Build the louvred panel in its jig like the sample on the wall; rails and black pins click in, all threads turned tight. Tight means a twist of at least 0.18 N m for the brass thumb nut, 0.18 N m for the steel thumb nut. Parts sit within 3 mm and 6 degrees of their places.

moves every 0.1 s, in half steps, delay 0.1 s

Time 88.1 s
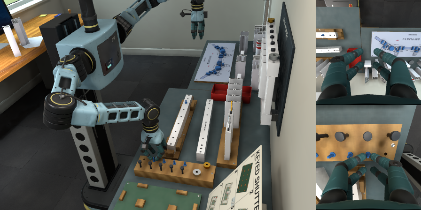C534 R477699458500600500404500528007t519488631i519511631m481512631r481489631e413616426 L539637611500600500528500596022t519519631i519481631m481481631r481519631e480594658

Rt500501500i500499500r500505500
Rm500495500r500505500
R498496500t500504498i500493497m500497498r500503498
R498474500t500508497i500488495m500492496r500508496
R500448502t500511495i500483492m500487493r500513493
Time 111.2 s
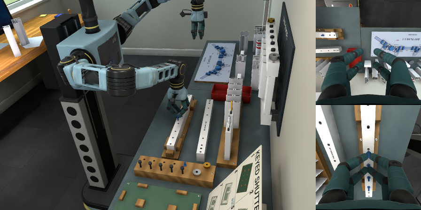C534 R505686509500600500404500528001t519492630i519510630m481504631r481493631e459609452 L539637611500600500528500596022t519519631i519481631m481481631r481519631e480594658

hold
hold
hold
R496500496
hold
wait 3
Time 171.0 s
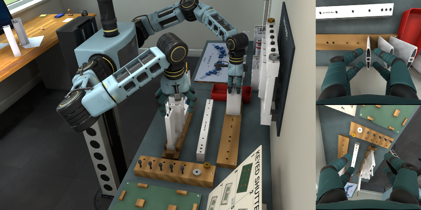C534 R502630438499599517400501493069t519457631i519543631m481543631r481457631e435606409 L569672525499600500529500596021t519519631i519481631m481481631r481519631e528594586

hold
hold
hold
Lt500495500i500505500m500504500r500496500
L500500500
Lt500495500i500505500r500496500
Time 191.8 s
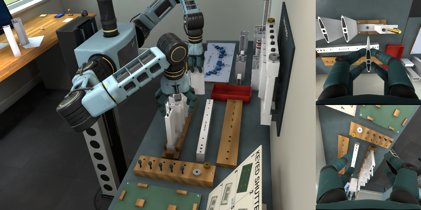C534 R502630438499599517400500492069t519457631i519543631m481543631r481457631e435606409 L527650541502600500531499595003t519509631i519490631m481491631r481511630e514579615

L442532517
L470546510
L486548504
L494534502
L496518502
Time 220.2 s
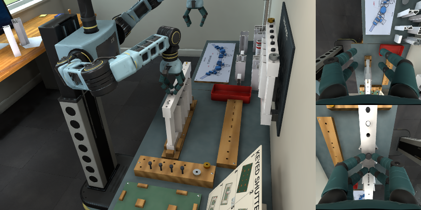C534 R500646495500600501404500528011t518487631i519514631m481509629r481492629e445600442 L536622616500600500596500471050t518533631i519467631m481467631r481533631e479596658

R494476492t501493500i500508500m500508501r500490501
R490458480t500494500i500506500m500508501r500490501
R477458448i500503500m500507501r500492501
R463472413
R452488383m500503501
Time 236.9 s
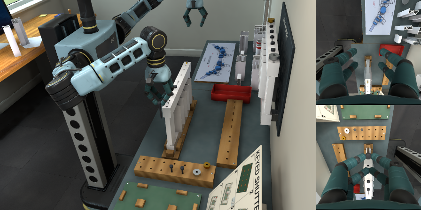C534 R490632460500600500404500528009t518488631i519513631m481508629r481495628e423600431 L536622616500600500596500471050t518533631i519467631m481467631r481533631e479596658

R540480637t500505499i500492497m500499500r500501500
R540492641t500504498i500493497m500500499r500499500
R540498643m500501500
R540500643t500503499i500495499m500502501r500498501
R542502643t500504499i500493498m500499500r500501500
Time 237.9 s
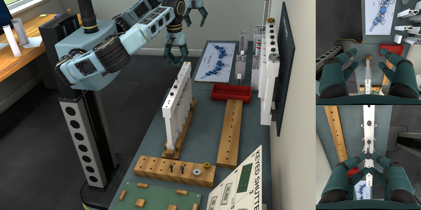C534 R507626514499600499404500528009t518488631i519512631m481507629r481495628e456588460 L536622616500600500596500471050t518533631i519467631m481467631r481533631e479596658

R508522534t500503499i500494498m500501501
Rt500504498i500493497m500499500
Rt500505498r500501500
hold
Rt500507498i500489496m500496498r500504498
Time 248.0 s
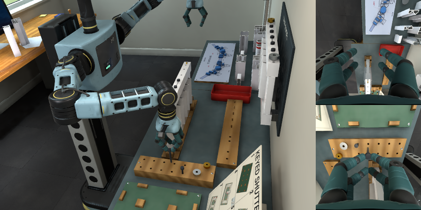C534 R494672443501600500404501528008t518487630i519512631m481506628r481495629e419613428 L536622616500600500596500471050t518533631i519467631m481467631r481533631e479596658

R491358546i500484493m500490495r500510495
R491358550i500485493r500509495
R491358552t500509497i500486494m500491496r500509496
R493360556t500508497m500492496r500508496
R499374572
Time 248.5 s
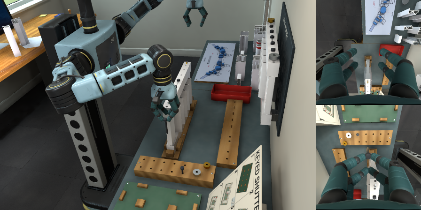C534 R493643452501600500404501528008t518487630i519512631m481506628r481495629e420604429 L536622616500600500596500471050t518533631i519467631m481467631r481533631e479596658

R507392592i500487495m500493497r500507497
R518428616t500507497i500488495
R528458632r500506497e575456549
R532482640i500488495m500494497
R536494645t500507498i500489495
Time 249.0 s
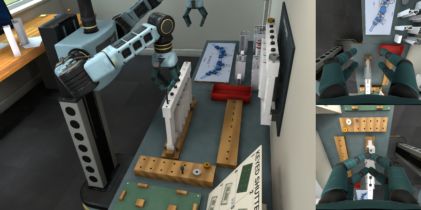C534 R496626473500600499404500528008t518487630i519512631m481506629r481494629e431595435 L536622616500600500596500471050t518533631i519467631m481467631r481533631e479596658

R536500645i500488495m500493497r500507497
R536502647
R536502647
R536502647t500506498i500490496m500495498r500505498
R536500647t500505498i500491496m500496498r500504498
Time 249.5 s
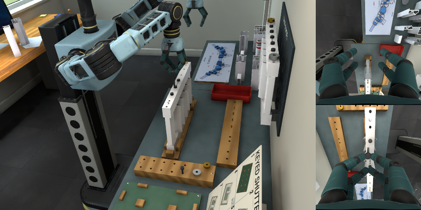C534 R504626502500600499404500528009t518487631i519512631m481506629r481494629e448589450 L536622616500600500596500471050t518533631i519467631m481467631r481533631e479596658

R536500645i500493497m500498499r500502499
R536500639t500504498r500501499
R532504628t500504499i500494498m500498500
R525514598t500505499i500492497m500497499r500503499
R515524566t500507497i500488495m500493497r500507497
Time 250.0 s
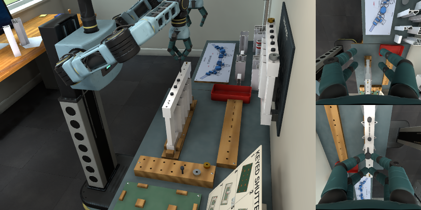C534 R512626530499600499404499528009t518487631i519512631m481507629r481493629e461587472 L536622616500600500596500471050t518533631i519467631m481467631r481533631e479596658

R508522534
Rt500506498i500490496m500495498r500505498
Rt500505499i500491497m500497499r500504499
R498502500t500506498i500489496m500495498r500505498
Ri500490496
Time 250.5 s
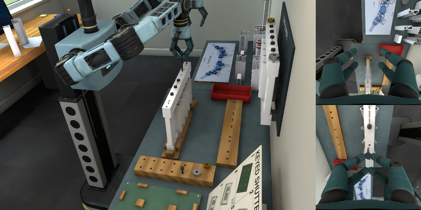C534 R514629536500600500404500528009t518487631i519512631m481507629r481494629e464588479 L536622616500600500596500471050t518533631i519467631m481467631r481533631e479596658

Rt500505498i500492497m500498499r500503499
Rt500503499i500494498m500499500r500501500
Ri500495498m500501500r500499500
R496500496t500502500i500496499
Ri500497499m500501500r500499500
R496498496
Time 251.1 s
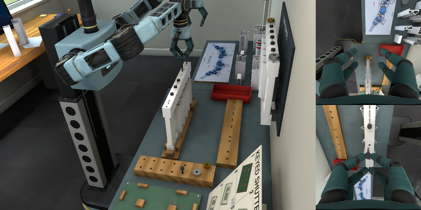C534 R514629536500600500404500528010t518486631i519512631m481508629r481493629e464588479 L536622616500600500596500471050t518533631i519467631m481467631r481533631e479596658

Rt500502499i500497499m500501501r500499501
Rm500502501
Ri500498499r500498501
R496500498
R496502498
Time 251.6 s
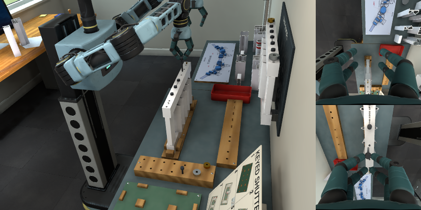C534 R514629536500600500404500528011t518486631i519513631m481509630r481491630e464588479 L536622616500600500596500471050t518533631i519467631m481467631r481533631e479596658

R494504496i500497499
R492508496500500498500t500502499i500495498m500499499r500502499e496496494
R490510496t500503499i500494498m500498499
R490510496m500497499r500503499
R490510494500500498500t500505498i500492497m500495498r500505498
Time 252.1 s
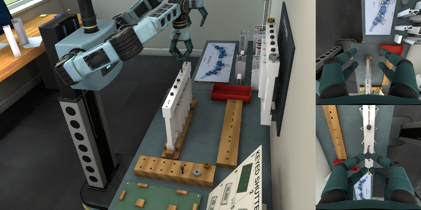C534 R513631536501600500404501528010t518487631i519513631m481509630r481492630e464588478 L536622616500600500596500471050t518533631i519467631m481467631r481533631e479596658

R492510496t500506498i500491497m500495498r500505498
R494512498t500505498i500492497r500504498
R496512498m500498499r500502499
R498512498t500504499i500493498
R498510498m500499500
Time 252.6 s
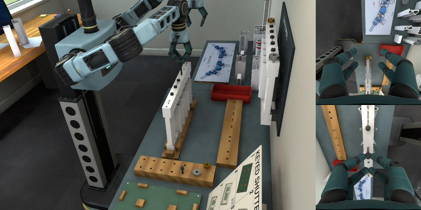C534 R512633535501600500404501528009t518487630i519512631m481507629r481494629e463588476 L536622616500600500596500471050t518533631i519467631m481467631r481533631e479596658

hold
Rt500503499i500494498r500501500
Ri500495498m500499500r500499500
Rt500502499i500496498m500501500
Ri500497499r500499500
R496502498t500502500m500502501r500499501
R496514498t500503499i500495499m500499500r500501500
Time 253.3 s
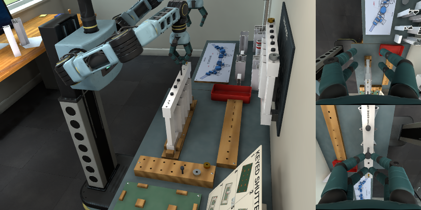C534 R512634535501600500404501528010t518486631i519513631m481508630r481492630e463589476 L536622616500600500596500471050t518533631i519467631m481467631r481533631e479596658

R496530498t500505499i500493498m500496499r500504499
R496542498t500504499i500494498m500497499r500503499
R498546498t500503499i500495498m500499500r500501500
R498546498t500502499i500496498m500501500r500499500
R498544500i500497499
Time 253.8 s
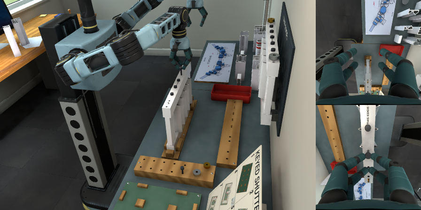C534 R512641535501600500404501528010t518487631i519512631m481507630r481493630e464591475 L536622616500600500596500471050t518533631i519467631m481467631r481533631e479596658

R496530500m500502500r500498500
Rt500502499
R496506498i500497499
Rt500501500
Rt500503499i500495498m500498499r500502499
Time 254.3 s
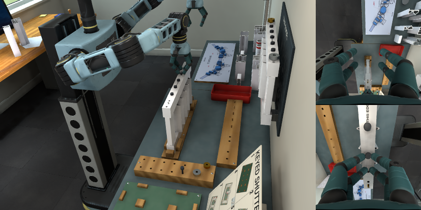C534 R512646535501600500404501528010t518486631i519513631m481509630r481491630e465593474 L536622616500600500596500471050t518533631i519467631m481467631r481533631e479596658

Rt500505498i500492497m500496498r500504498
Rt500503499i500496499m500498499r500502499
R498496498t500499500i500501500m500501501r500499501
Rt500497500i500503500m500504501r500496501
Rt500495500i500505500m500506501r500494501
R496486494t500493500i500508500m500510501r500490501
R494464486t500495500i500506500m500509501r500491501
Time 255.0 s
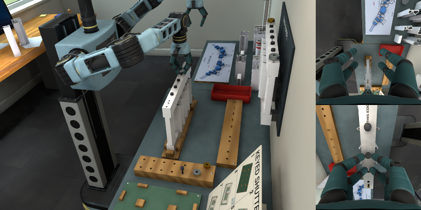C534 R512646535501600500404501528015t518484631i519515631m481511630r481490630e465593474 L536622616500600500596500471050t518533631i519467631m481467631r481533631e479596658

R489456458m500507501r500493501
R479464418r500496500
R472480382r500497500
R468492360
R466498352500500502500m500501500
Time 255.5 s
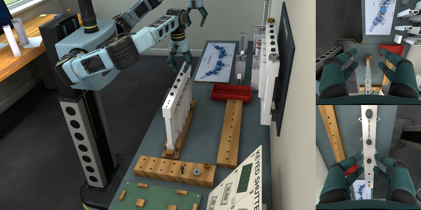C534 R510640525502600500404502528026t518479631i519521631m481519631r481481631e460591465 L536622616500600499596500471050t518533631i519467631m481467631r481533631e479596658

R466500350
R464500351
R464500351
R464502349
R464502349e417518435
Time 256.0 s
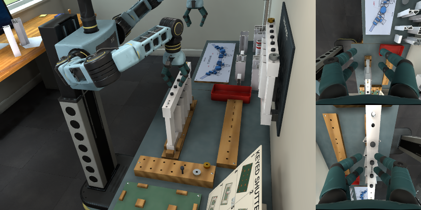C534 R504640495502600501404501528026t518479631i519521631m481520631r481479631e446595445 L536622616500600499596500471050t518533631i519467631m481467631r481533631e479596658

R466502350
R466504350498500502500
R472518354
R480542364
R494574382
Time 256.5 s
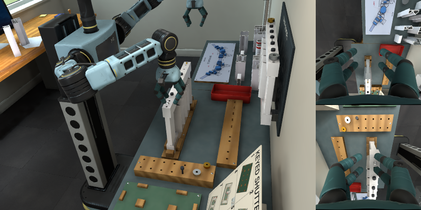C534 R497640466501600501404501528026t518479631i519521631m481520631r481479631e429599433 L536622616500600500596500471050t518533631i519467631m481467631r481533631e479596658

R507604406
R519626428
R525636442
R527640448e520538502
R527640452e528534506
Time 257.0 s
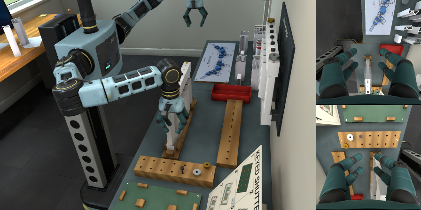C534 R499660447500600501404500528026t518479631i519521631m481520631r481479631e424608430 L536622616500600500596500471050t518533631i519467631m481467631r481533631e479596658

R525634456
R518622468
R512604478
R504588488
R500564496
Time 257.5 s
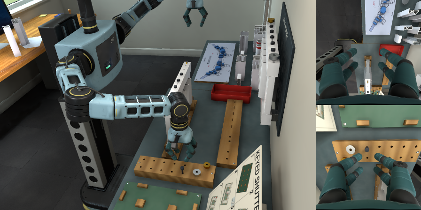C534 R504686439500600500404500528026t518479631i519521631m481520631r481479631e429615431 L536622616500600500596500471050t518533631i519467631m481467631r481533631e479596658

R498538500
hold
R498506500500500500500
hold
R498500500
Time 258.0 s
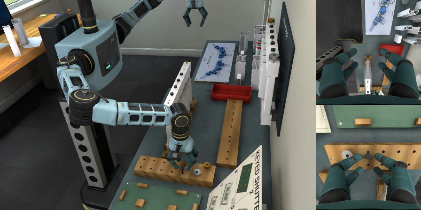C534 R504694439500600500404500528026t518479631i519521631m481520631r481479631e430618431 L536622616500600500596500471050t518533631i519467631m481467631r481533631e479596658

Rt500504500i500494500m500495500r500504500
R500500502
Rt500504500i500494500m500495500r500504500
R500500502t500504500i500495500m500495500r500504500
Rt500504500r500504500
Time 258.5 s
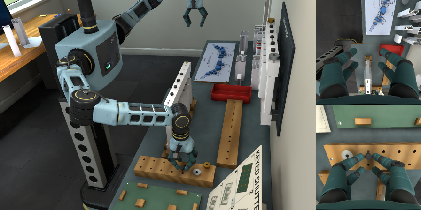C534 R504694439500600500404500528016t518483631i519515631m481516631r481483631e431618432 L536622616500600500596500471050t518533631i519467631m481467631r481533631e479596658

Rt500501500i500497499m500497499r500502500
Rt500506498i500489496m500490496r500510497
Rt500511495i500481491m500483492r500517492
R498496500t500514494i500478489m500480490r500520490
R498480500
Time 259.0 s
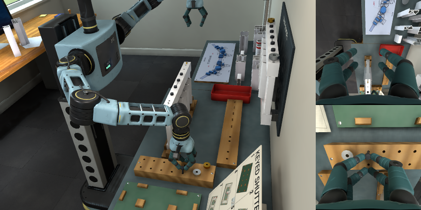C534 R504694439500600500404500528009t518486630i519511631m481505628r481493628e431618432 L536622616500600500596500471050t518533631i519467631m481467631r481533631e479596658

R498456500t500514494
R498430500
R498408502i500479489
R496390508t500512496i500481491m500489495r500512495
R492378514t500513494i500479489m500487493r500514493
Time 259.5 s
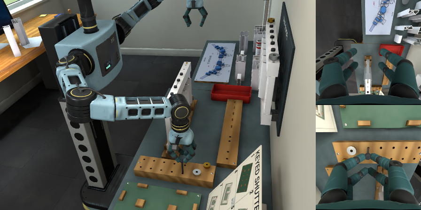C534 R504683439500600500404500528008t518487630i519511630m481505628r481494628e429615431 L536622616500600500596500471050t518533631i519467631m481467631r481533631e479596658

R486370526
R477368538t500513494i500479490r500513493e486454500
R473366546m500487493
R469368552
R469368554
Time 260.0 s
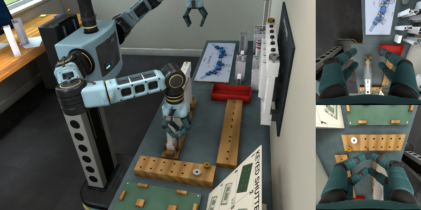C534 R501657445501600500404501528008t518487630i519511631m481505628r481494628e426607430 L536622616500600500596500471050t518533631i519467631m481467631r481533631e479596658

R471370556
R475374562
R479382574
R493408594
R506436614e551456537
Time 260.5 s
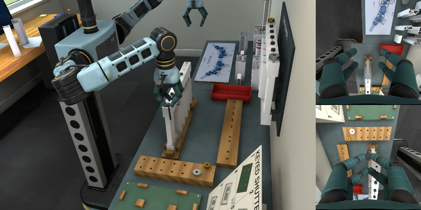C534 R497632457501600500404501528008t518487630i519511631m481505628r481494628e426599432 L536622616500600500596500471050t518533631i519467631m481467631r481533631e479596658

R518464630e563460545
R526484636e569464553
R528494640
R530500640
R530500640
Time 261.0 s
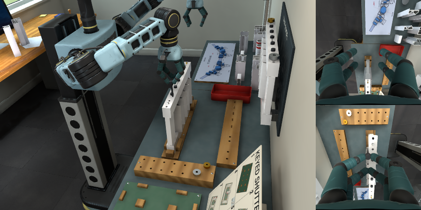C534 R501626483500600499404500528008t518487630i519511631m481505628r481494628e438591441 L536622616500600500596500471050t518533631i519467631m481467631r481533631e479596658

R532500640
R532500640
R532502642i500478489m500486493
R530502642
R530502640
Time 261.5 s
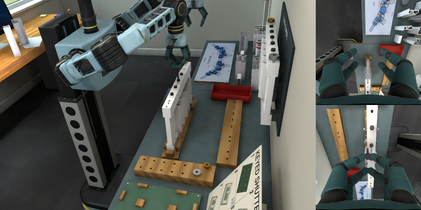C534 R508626511499600499404500528008t518487630i519511631m481505628r481494628e453587457 L536622616500600500596500471050t518533631i519467631m481467631r481533631e479596658

R530500640
R530500638
R530500632
R526504620t500512495i500479489m500487493
R521514592
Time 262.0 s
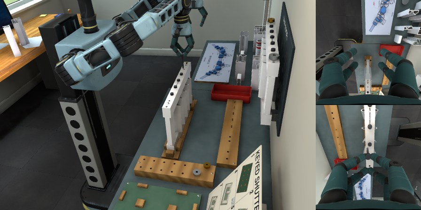C534 R515626539499600499404499528008t518487630i519511631m481504628r481494628e463586481 L536622616500600500596500471050t518533631i519467631m481467631r481533631e479596658

R513524560
R506522530
Rt500509497i500482492m500491496r500509496
Rt500505499i500488496m500497499r500503499
Rt500504499i500491496m500499499r500501499
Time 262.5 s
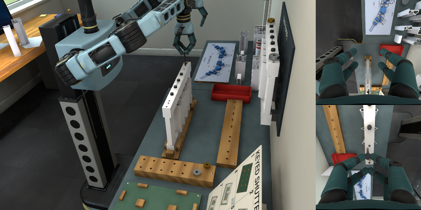C534 R517629549500600500404500528008t518487630i519511631m481505628r481493628e466588494 L536622616500600500596500471050t518533631i519467631m481467631r481533631e479596658

Rm500499499r500501499
Ri500493497m500499500r500501500
R496500498t500504498m500500501r500501500
R494504496m500499500
R490508496
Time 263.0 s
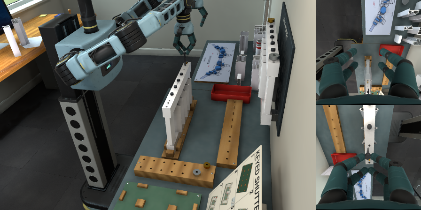C534 R517630549500600500404500528009t518486630i519512631m481506629r481492629e466588494 L536622616500600500596500471050t518533631i519467631m481467631r481533631e479596658

R490510494t500505499
R490510494i500491497m500497499r500503499
R490510494t500506498i500490496m500497498
R492510496i500491497
R494512498t500505498i500492497m500499499r500501499
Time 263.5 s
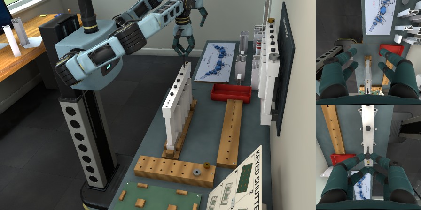C534 R516632549500600500404500528009t518486631i519511631m481506629r481492629e466588491 L536622616500600500596500471050t518533631i519467631m481467631r481533631e479596658

R496512498t500504499
R496514498i500493497
R496510498i500492497
hold
Rr500501500
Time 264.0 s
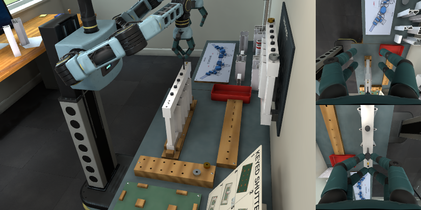C534 R516634549500600500404500528010t518486631i519512631m481506629r481492629e466589490 L536622616500600500596500471050t518533631i519467631m481467631r481533631e479596658

hold
hold
R496516498
R496532498
R498544498
R498546498i500494498m500499500r500501500
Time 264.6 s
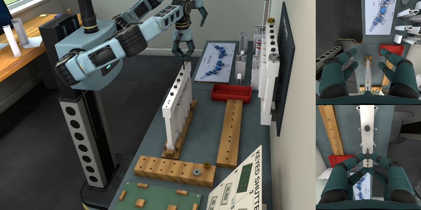C534 R516637548500600500404500528010t518486631i519512631m481506629r481492629e467590490 L536622616500600500596500471050t518533631i519467631m481467631r481533631e479596658

R498546500
R496544500
R496530498m500500499r500500499
R496516498t500503499m500501500r500499500
Ri500494498
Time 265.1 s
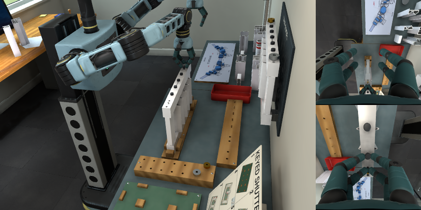C534 R516646549500600500404500528010t518486631i519512631m481506629r481491629e468594488 L536622616500600500596500471050t518533631i519467631m481467631r481533631e479596658

hold
Rt500504499i500493497m500499500r500501500
hold
Rt500502500i500496499
Rt500500499i500501500m500501500r500499500
Rt500498500i500503500m500503500r500497500
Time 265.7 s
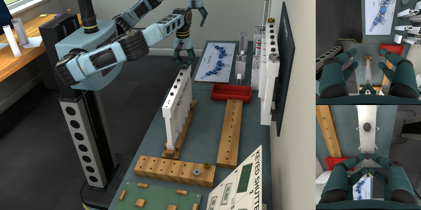C534 R516646549500600500404500528010t518486631i519512631m481507629r481491629e468594488 L536622616500600500596500471050t518533631i519467631m481467631r481533631e479596658

Rt500496500i500504500m500505500r500495500
R496492498t500496500i500504500m500505500r500495500
R496480498t500498500i500505500m500506501r500495501
R496476498t500499500m500506501r500495501
Rm500506501
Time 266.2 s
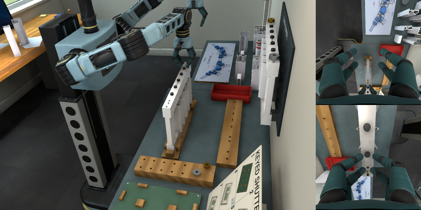C534 R516645549500600500404500528020t518482631i519518631m481513629r481486630e468594488 L536622616500600500596500471050t518533631i519467631m481467631r481533631e479596658

Rm500505501r500497501
Rr500497501
Rm500502501r500498501
hold
Rt500505500i500494499m500497500r500504500
Rm500496500
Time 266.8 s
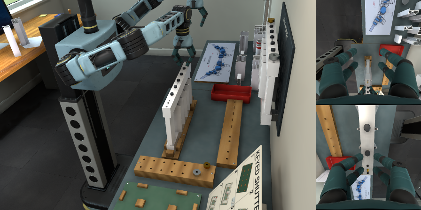C534 R516643548500600500404500528021t518482631i519519631m481518631r481481631e468593489 L536622616500600500596500471050t518533631i519467631m481467631r481533631e479596658

R498498498t500505500i500494500r500505500
Rt500505500i500495500m500496500r500504500
Rt500505500i500496500m500496500r500504500
Rt500505500i500495500r500504500
Rt500505500i500495500m500496500r500504500
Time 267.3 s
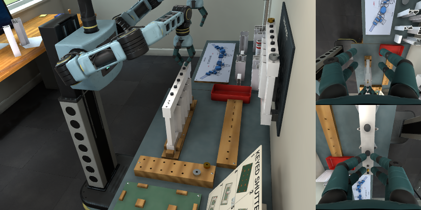C534 R516643548500600500404500528005t518490631i519511631m481513631r481488631e468593489 L536622616500600500596500471050t518533631i519467631m481467631r481533631e479596658

Rt500505500i500495500m500496500r500504500
Rt500504500i500495500r500504500
Rm500496500r500504500
Rm500496500r500504500
Rm500496500
R498500500t500504498i500495498m500498499r500503499
